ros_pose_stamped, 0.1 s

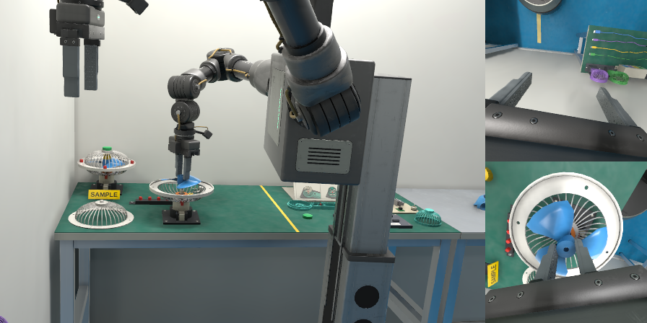R 365 -401 950, 0 0 -100, -64 77 0, 30. L 497 392 1292, 0 0 -100, 0 100 0, 110. Base. Camera 300 1204 1368, -8 -97 -22, -100 6 7
right_pose: {position: {x: 0.3648, y: -0.4007, z: 0.9501}, orientation: {x: 0.339, y: -0.941, z: -0.001, w: 0.000}}
right_gripper: {position: 0.0297}
left_pose: {position: {x: 0.4974, y: 0.3920, z: 1.2925}, orientation: {x: 0.000, y: -1.000, z: 0.000, w: 0.000}}
left_gripper: {position: 0.1100}
base: {forward: 0.0000, left: 0.0000, turn_left: 0.000}

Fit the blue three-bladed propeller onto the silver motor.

right_pose: {position: {x: 0.3650, y: -0.4009, z: 0.9334}, orientation: {x: 0.339, y: -0.941, z: -0.001, w: 0.000}}
right_gripper: {position: 0.0000}
left_pose: {position: {x: 0.4974, y: 0.3919, z: 1.2925}, orientation: {x: 0.000, y: -1.000, z: 0.000, w: 0.000}}
